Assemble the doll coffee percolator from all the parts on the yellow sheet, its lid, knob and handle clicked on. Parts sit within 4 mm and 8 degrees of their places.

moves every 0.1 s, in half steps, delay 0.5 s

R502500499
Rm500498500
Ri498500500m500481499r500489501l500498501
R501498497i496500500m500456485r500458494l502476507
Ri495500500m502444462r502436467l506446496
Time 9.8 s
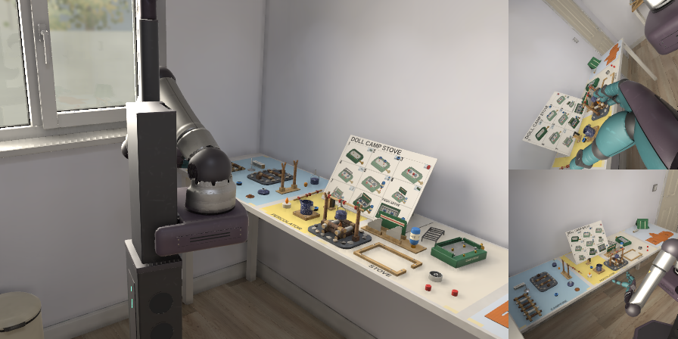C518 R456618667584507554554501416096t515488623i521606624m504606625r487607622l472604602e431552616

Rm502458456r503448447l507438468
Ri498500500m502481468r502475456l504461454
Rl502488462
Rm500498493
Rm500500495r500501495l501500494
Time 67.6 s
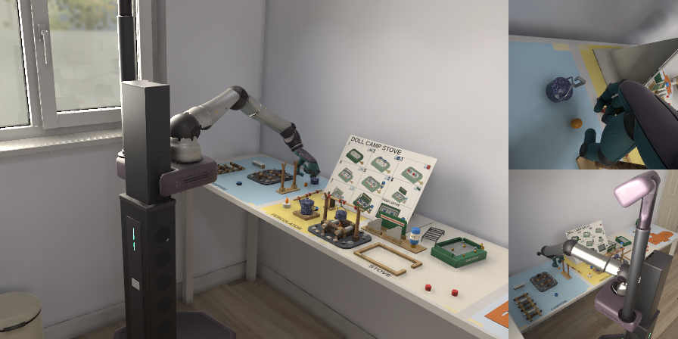C518 R566677773491597477594500465015t517526606i517568607m506543574r490540566l478539559e484584741

hold
R499498498
hold
hold
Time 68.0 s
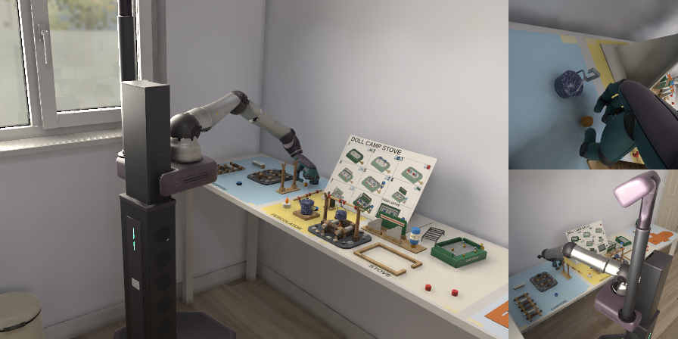C518 R565683773491597477594500465015t517526606i517568607m506543574r490540566l478539559e485588741

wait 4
Rt500504500i500495500
hold
hold
Rt501503500i501495500
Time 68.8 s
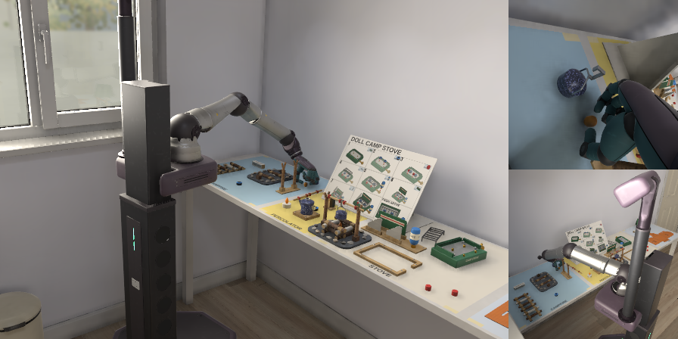C518 R566684773491597478594500465015t517526606i517568607m506543574r490540566l478539559e485588741

hold
Rt500498500i500495500
Rt499496500i500495500
Ri500495500
Rt500498500i501495500
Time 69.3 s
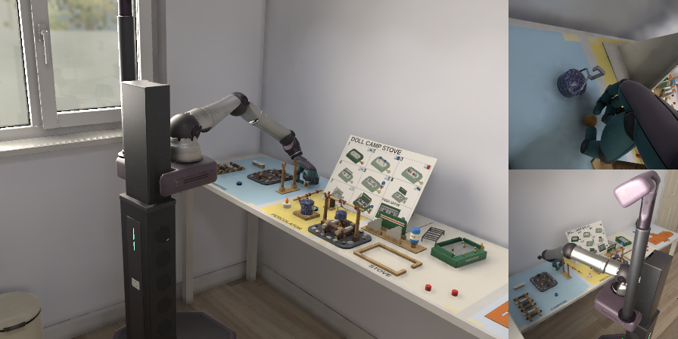C518 R566684773491597478594500465008t517530607i518563608m506543574r490540566l478539559e485588741

Ri500495500
Rt500502499i500499499
R499498498t501506498i501497497m500500498r500500499l501500499
Rt501508497i501495496m500500497r500500497l501500497
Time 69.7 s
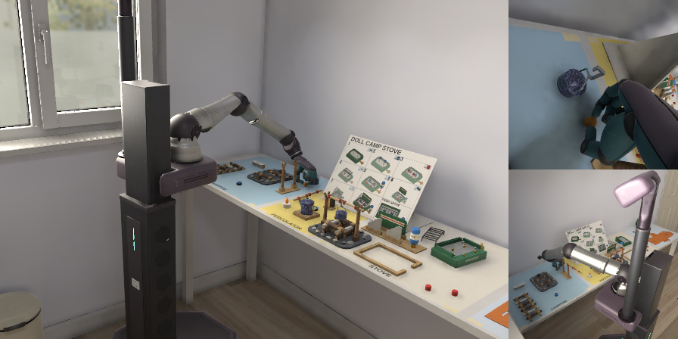C518 R566684773491597478594500465008t517527607i518557608m506543574r490540566l478539559e485588741

Rt500507497i501493496
Rm500500497r500500497
Ri502491495m500500497r500500497l501501498
Rm500500497l501501498
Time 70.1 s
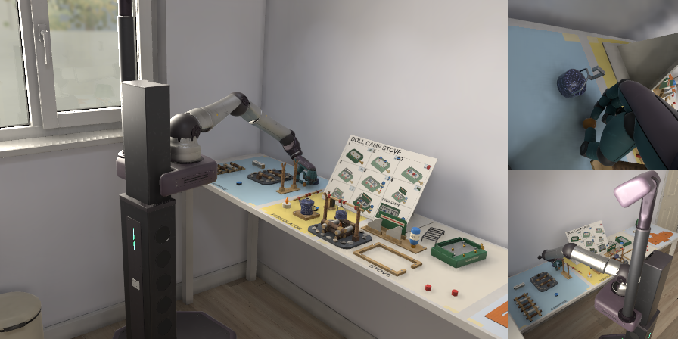C518 R566684773491597478594500465006t517528606i519556608m506543574r490540566l478539559e485588741

Rm500500497r500500497l500500498
Rm500500497l500500498
Rm500500497r500501497l500500498
R501496497t500506496i502488493m500500497l500501498
